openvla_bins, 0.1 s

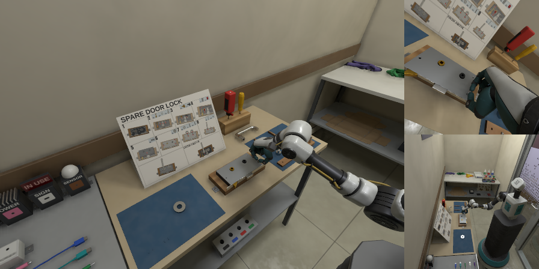R 234 110 821, -5 82 57, -58 -49 65, 0, tips 17 36 107, 20 54 108, 6 45 64, -10 42 57, -22 41 52. Base. Camera 1452, -3 -79 -61

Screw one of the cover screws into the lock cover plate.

128 128 128 128 128 128 0 128 128 128 128 128 128 128 128 128 128 128 128 128 128 128 128 128 128
